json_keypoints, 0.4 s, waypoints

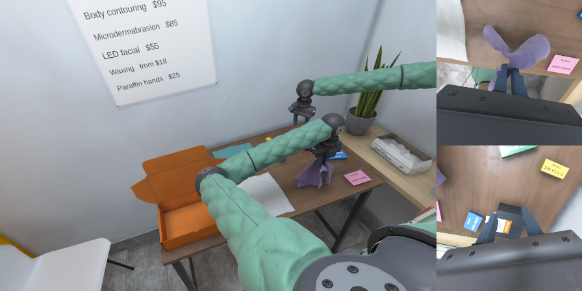R 815 -332 182, 0 0 -100, 93 37 0, 48. L 554 -235 168, 0 0 -100, -17 -99 0, 10. Base. Camera 100 354 856, 74 -22 -64, -38 -92 -12
{"right": {"points": [814.7, -332.0, 302.0, 782.9, -344.9, 182.1, 846.1, -319.5, 182.0]}, "left": {"points": [553.9, -234.7, 287.9, 551.5, -249.5, 167.9, 556.6, -220.0, 167.9]}, "base": [0.0, 0.0, 0.000]}

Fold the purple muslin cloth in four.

{"right": {"points": [814.8, -331.2, 302.2, 783.0, -344.1, 182.3, 846.1, -318.7, 182.2]}, "left": {"points": [564.4, -179.0, 291.6, 562.4, -191.5, 171.6, 566.4, -166.7, 171.6]}, "base": [0.0, 0.1, 0.000]}
